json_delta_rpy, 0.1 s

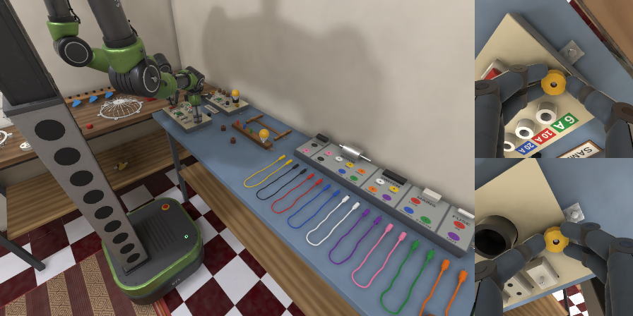R 420 44 849, -2 -4 -100, -38 -92 5, 14, tips 0 -16 143, 12 15 145, -12 16 145. L 417 279 850, -5 -3 -100, 78 63 -6, 17, tips 0 19 145, 12 -14 145, -12 -16 146. Base. Camera -31 -824 1413, 48 59 -65, 77 -64 0

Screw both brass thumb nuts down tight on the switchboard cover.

{"right": {"position": {"x": 0.8, "y": 0.0, "z": 0.4}, "rotation": {"roll": 0.0, "pitch": 0.2, "yaw": -3.2}, "grip": 0.00}, "left": {"position": {"x": 0.7, "y": -0.8, "z": 0.0}, "rotation": {"roll": -0.1, "pitch": -0.1, "yaw": -3.2}, "grip": 0.01, "thumb": {"thumb_x": 0.0, "thumb_y": -1.9, "thumb_z": -1.1}, "index": {"index_x": 0.0, "index_y": 1.0, "index_z": -0.4}, "middle": {"middle_x": 0.0, "middle_y": 1.5, "middle_z": -0.5}}}
